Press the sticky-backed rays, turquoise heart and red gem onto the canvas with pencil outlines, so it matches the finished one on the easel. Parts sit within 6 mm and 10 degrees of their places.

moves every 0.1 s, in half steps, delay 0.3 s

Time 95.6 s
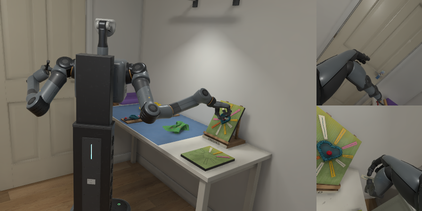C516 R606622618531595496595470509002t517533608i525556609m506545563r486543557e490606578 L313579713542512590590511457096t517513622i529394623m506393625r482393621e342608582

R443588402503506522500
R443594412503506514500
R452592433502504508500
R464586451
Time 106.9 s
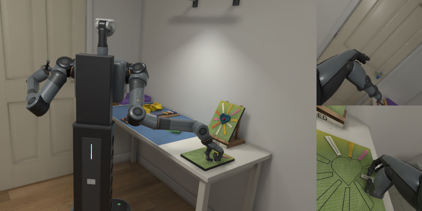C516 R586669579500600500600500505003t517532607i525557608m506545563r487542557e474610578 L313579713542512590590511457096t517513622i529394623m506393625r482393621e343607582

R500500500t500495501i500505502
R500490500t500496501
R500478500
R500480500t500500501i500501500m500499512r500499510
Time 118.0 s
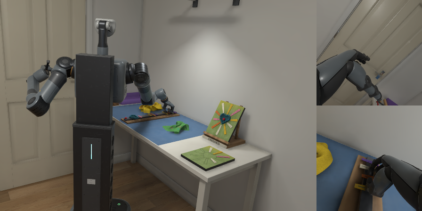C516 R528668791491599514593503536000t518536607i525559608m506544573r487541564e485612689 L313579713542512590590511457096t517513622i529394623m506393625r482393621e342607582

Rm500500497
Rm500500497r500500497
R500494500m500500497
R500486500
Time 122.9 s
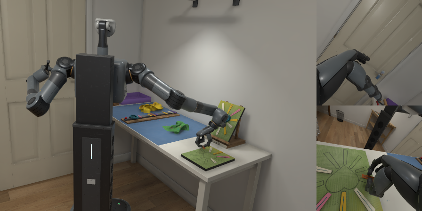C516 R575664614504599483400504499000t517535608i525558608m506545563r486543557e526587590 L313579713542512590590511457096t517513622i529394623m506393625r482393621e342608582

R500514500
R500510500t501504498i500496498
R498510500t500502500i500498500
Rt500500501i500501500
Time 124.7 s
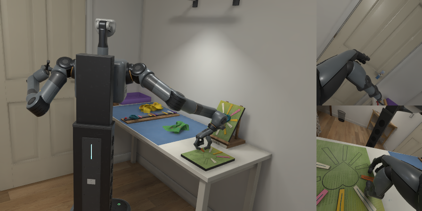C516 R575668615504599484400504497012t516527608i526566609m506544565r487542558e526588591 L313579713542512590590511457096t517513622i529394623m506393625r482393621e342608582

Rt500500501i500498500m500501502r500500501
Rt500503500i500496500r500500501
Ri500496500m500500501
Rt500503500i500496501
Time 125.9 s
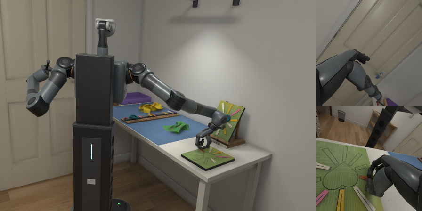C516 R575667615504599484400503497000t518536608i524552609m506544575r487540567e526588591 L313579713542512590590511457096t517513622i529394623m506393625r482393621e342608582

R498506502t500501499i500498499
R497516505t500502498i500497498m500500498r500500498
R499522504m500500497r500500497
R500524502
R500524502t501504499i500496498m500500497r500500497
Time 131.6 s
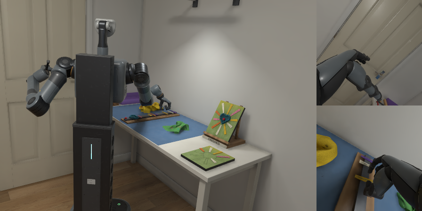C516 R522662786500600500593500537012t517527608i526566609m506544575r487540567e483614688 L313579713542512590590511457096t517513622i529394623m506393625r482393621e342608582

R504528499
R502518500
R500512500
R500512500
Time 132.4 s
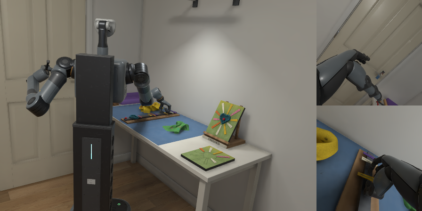C516 R522668786500600501593500537012t517527607i526566609m506544575r487540567e483613689 L313579713542512590590511457096t517513622i529394624m506393625r482393621e342608582

hold
hold
Ri499495500
Ri499495500
hold
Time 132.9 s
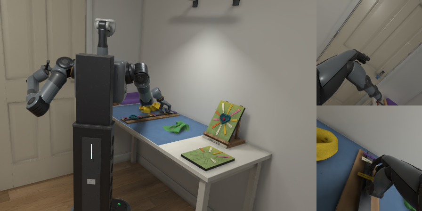C516 R522668786500600501593500537006t517531607i525562609m506544575r487540567e483613689 L313579713542512590590511457096t517513622i529394623m506393625r482393621e342608582

Rt500502500i499495500
Rt500503501i500501500
Rt500504501i500501500
Rt500499500i500499499
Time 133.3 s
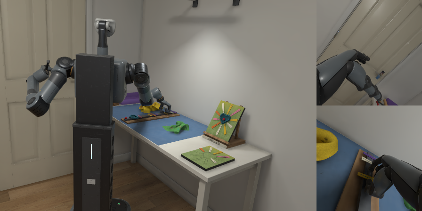C516 R522668787500600501593500537002t517532607i525557609m506544575r487540567e483613689 L313579713542512590590511457096t517513622i529394623m506393625r482393621e342608582

Rt501501499i500496498m500500499r500500499
Rt501501499i500494498m500500497r500500497
Rt501503499
Rt501504499i500495498m500500497r500500497
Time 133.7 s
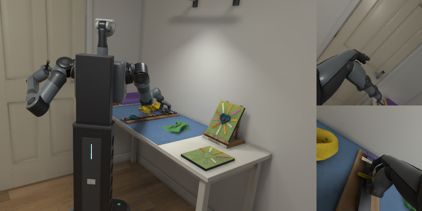C516 R522668786500600501593500537000t517534607i525558609m506544575r487540567e483613689 L313579713542512590590511457096t517513622i529394623m506393625r482393621e342608582

Rt501505498i500494497m500500497r500500497
Rm500500497r500500497
hold
R500500498m500500497r500500497
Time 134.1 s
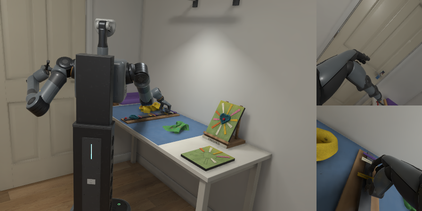C516 R522668787500600501593500537000t517533607i525557609m506544571r487540563e483613689 L313579713542512590590511457096t517513622i529394623m506393625r482393621e342608582

R500492498
R500478498
R500464498m500500497r500501498
R501446496500502500500
R506422492
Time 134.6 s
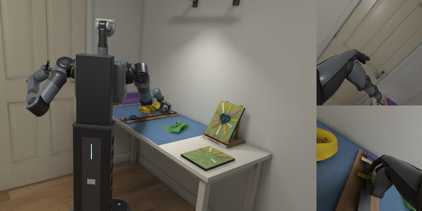C516 R522667786500600500593500537000t517533607i525557609m506544567r487540559e483614688 L313579713542512590590511457096t517513622i529394623m506393625r482393621e342608582

R515392486500504500500m500501498r500501499
R527366473502508500500
R540352460507510496500
R550354448513512495500
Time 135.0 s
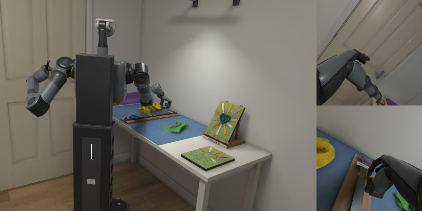C516 R523653785500600501593500536000t517533607i525557609m506544565r487541557e484614688 L313579713542512590590511457096t517513622i529394623m506393625r482393621e342608582

R557362436519514492500
R563368426526516488500e533512474
R563380418533518482500e534520461
R568388411540518477500
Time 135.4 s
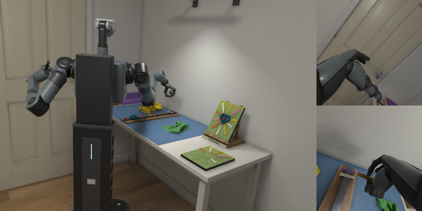C516 R533622776503600509596495528001t517533607i525557609m506545563r487542557e488615686 L313579713542512590590511457096t517513622i529394623m506393625r482393621e342608582

R568396403543520472500
R569404396544520469500
R570414392539522471500
R571422386529524473500
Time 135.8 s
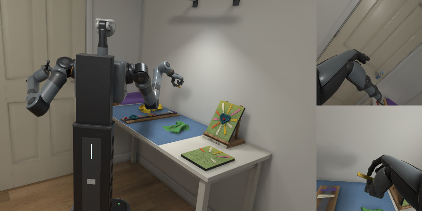C516 R548597759520592533596475512001t517533607i525557609m506545563r487542557e495620676 L313579713542512590590511457096t517513622i529394623m506393625r482393621e342608582

R569430378516524480500e534508451
R567438372504524489500e542496466
R566446364497526495500e541490474
R561460361493526497500e537490471
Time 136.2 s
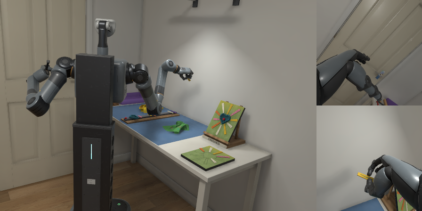C516 R563578735544575549589456488001t517533607i525557609m506545563r487542557e500624664 L313579713542512590590511457096t517513622i529394623m506393625r482393621e342608582

R553472355491528496500e530496460
R547486352489526496500e522502450
R539498346487526499500e511510440
R531512345487526499500e497516431
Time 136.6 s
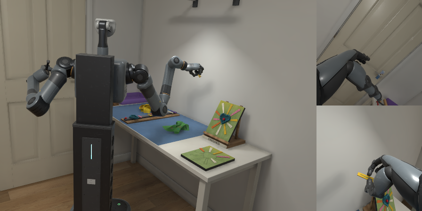C516 R577567705555574538583452473001t517533607i525557609m506545563r487542557e508622657 L313579713542512590590511457096t517513622i529394623m506393625r482393621e342607582

R523526347487524497500e478524423
R515540349485522497500e461530417
R507552351484522504500e447528418
R502562354484522512500e442522423
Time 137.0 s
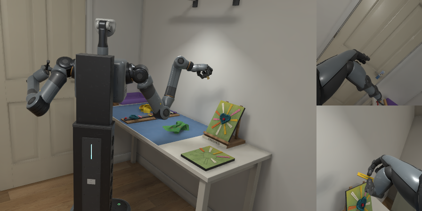C516 R585567671563575521576447462001t517533607i525557609m506545563r487542557e508626643 L313579713542512590590511457096t517513622i529394624m506393625r482393621e342607582

R497572361485518524500e452512435
R494580366488516538500e474504448
R491588371492514547500e488498456
R491594377495512552500e491496461
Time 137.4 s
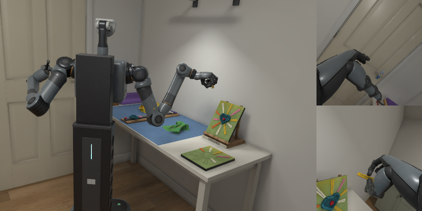C516 R586579639560580503573446457001t517533607i525557609m506545563r487542557e497630626 L313579713542512590590511457096t517513622i529394623m506393625r482393621e342607582

R488604384501510551500e484496465
R484612391504508546500
R481622400506506538500
R481632406506506527500
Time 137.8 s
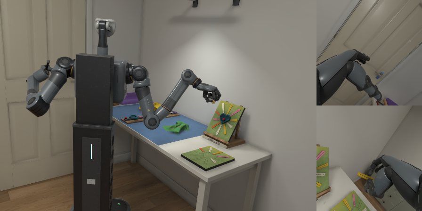C516 R583599611530595494583471452001t517533607i525557609m506545563r487542557e493630617 L313579713542512590590511457096t517513622i529394624m506393625r482393621e342607582

R480638420504506520500
R481644435503504512500
R487638450501502506500e452514533
R491626467500502502500e478518566
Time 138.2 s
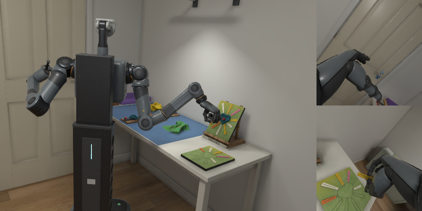C516 R578626590505600499585495447001t517533607i525557609m506545563r487542557e482631614 L313579713542512590590511457096t517513622i529394623m506393625r482393621e342607582

R495602485e497514577
R499582494e506510570
R502554500e510504553
R500530502e510502535
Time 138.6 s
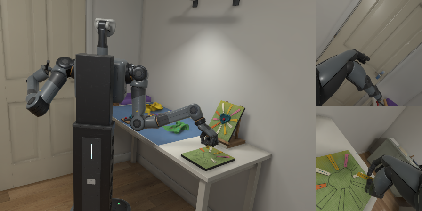C516 R574654579499600501584501446001t517533607i525557609m506545563r487542557e476634624 L313579713542512590590511457096t517513622i529394623m506393625r482393621e342607582

R500512502e506500519
Re504500507
hold
hold
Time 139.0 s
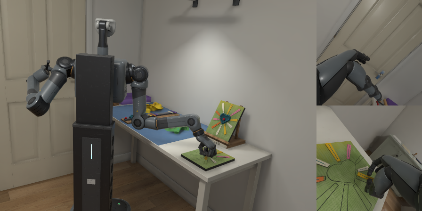C516 R574664579500600500584500446001t517533607i525557609m506545563r487542557e478635633 L313579713542512590590511457096t517513622i529394623m506393625r482393621e342607582

R500500500
R500502498
R498512492
R497520486
R499522488e503500503
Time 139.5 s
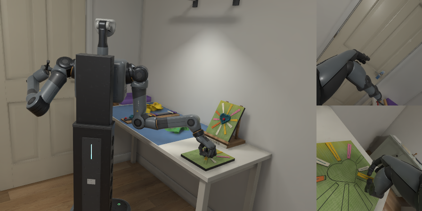C516 R574665579500600500584500445001t517533607i525557609m506545563r487542557e478635633 L313579713542512590590511457096t517513622i529394623m506393625r482393621e342607582

R501518496e507500513
R500514500e508500517
R500508500t501504499i500495498e508500517
R500506500t500501499i500499499
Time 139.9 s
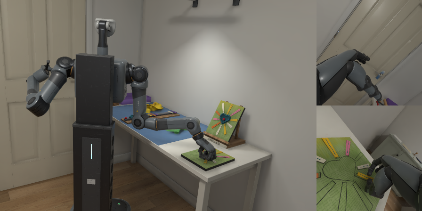C516 R574669577500600500584500445001t517533607i525557609m506545563r487542557e478635633 L313579713542512590590511457096t517513622i529394623m506393625r482393621e342607582

Rt500499500i500501500
Ri500502500
Rt500498500i500503500
Rt500497501i500504501
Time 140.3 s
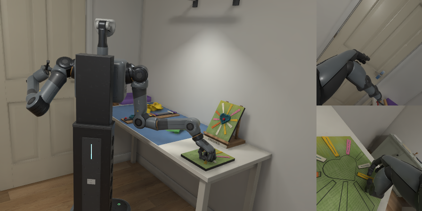C516 R574669577500600500584499445002t517533607i525557608m506545563r487542557e479635635 L312579713542512590590510457096t517513622i529394623m506393625r482393621e342607582

Rt500495501i500505501
Rt500494501i500505501
Ri500505501
Rt500496501
Ri500503502
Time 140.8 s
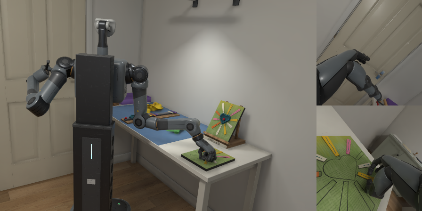C516 R574670577500600500584499445006t517530607i525560608m506545563r487542557e479635635 L313579713542512590590511457096t517513622i529394623m506393625r482393621e342607582

R498492500i500502501m500499512r500498510
R498480500t500501500i500498500m500499511r500498509
R500482500t501505499i500495498m500500506r500499505
Rt501506498i500494497m500500497r500500497
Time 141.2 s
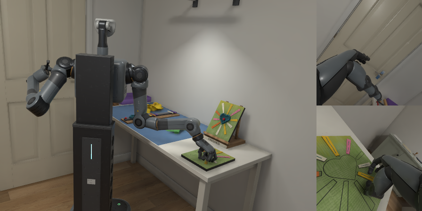C516 R574669577500600500584500445011t517527607i525563609m506545563r487542557e479635635 L313579713542512590590511457096t517513622i529394623m506393625r482393621e342607582

R500498500t500503501i500497501m500500502r500500502
Rt499502501i499497501
Rt499502501i500497502
Rt500503500i500495500
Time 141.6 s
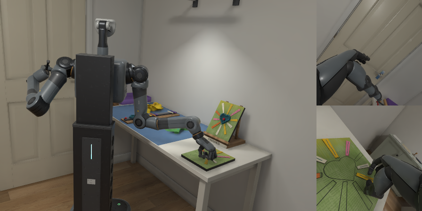C516 R574667577500600500584500445004t518531606i525558607m506544571r487540563e479635635 L313579713542512590590511457096t517513622i529394623m506393625r482393621e342607582

Rt500504500i500495500
Rt500504500i500495500
Rt500504500
R500502500t500504500
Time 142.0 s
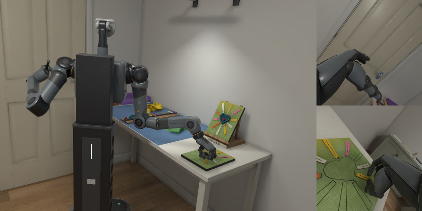C516 R574667577500600500584500445000t517533607i525554609m506544575r487540567e479635635 L313579713542512590590511457096t517513622i529394623m506393625r482393621e342607582

R498508500t500504500
R496516501t500504500
R496522501t500500499
R500524500t501502498i500497498m500500499r500500499
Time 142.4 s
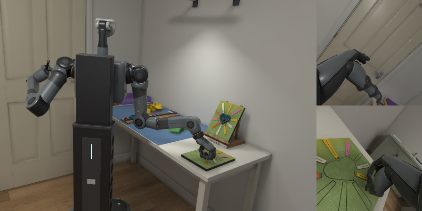C516 R574667577500600500584500445000t517537608i524551609m506544575r487540567e479635635 L313579713542512590590511457096t517513622i529394623m506393625r482393621e342607582

R500524500t501504498i500495497m500500497r500500497
Rt501506498i500494497
Rm500500497r500500497
Rm500500497r500500497
